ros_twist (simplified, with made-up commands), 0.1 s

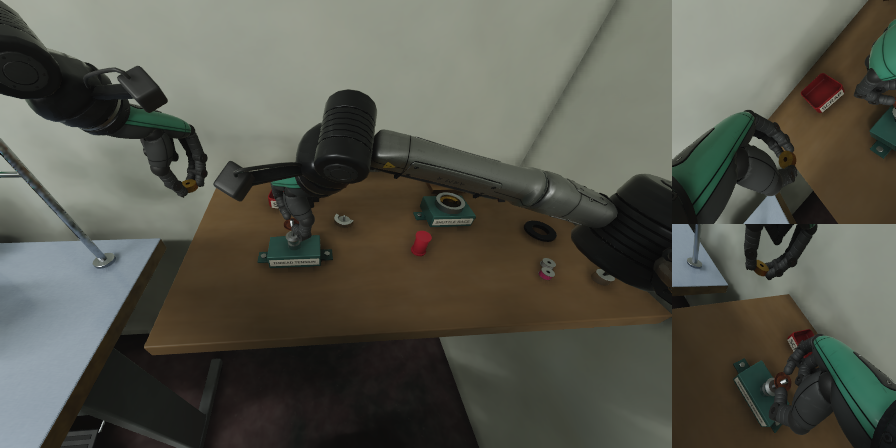R 493 2 934, 2 2 -100, 91 40 3, 10, tips 18 29 106, 18 63 107, 7 44 67, -10 40 60, -21 40 54. L 555 162 988, 0 1 -100, -93 37 0, 16, tips 15 -31 124, 23 -61 125, 6 -63 126, -10 -43 56, -22 -42 51. Base. Camera 179 -13 1229, 72 -13 -68, -15 -99 3

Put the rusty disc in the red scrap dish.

right_twist: {linear: {x: 0.001, y: 0.010, z: 0.069}, angular: {x: 0.00, y: 0.00, z: 0.00}}
right_gripper: {position: 0.006}
right_thumb: {thumb_x: 0.000, thumb_y: 0.000, thumb_z: 0.000}
right_index: {index_x: 0.000, index_y: 0.000, index_z: 0.000}
right_middle: {middle_x: 0.000, middle_y: 0.010, middle_z: -0.008}
right_ring: {ring_x: 0.001, ring_y: 0.009, ring_z: -0.013}
right_little: {little_x: -0.002, little_y: 0.003, little_z: -0.012}
left_twist: {linear: {x: 0.000, y: 0.000, z: 0.000}, angular: {x: 0.00, y: 0.00, z: 0.00}}
left_gripper: {position: 0.001}
left_thumb: {thumb_x: 0.000, thumb_y: 0.000, thumb_z: 0.000}
left_index: {index_x: 0.000, index_y: 0.000, index_z: 0.000}
left_middle: {middle_x: 0.000, middle_y: 0.000, middle_z: 0.000}
left_ring: {ring_x: 0.000, ring_y: 0.000, ring_z: 0.000}
left_little: {little_x: 0.000, little_y: 0.000, little_z: 0.000}
cmd_vel: {linear: {x: 0.000, y: 0.000}, angular: {z: 0.00}}
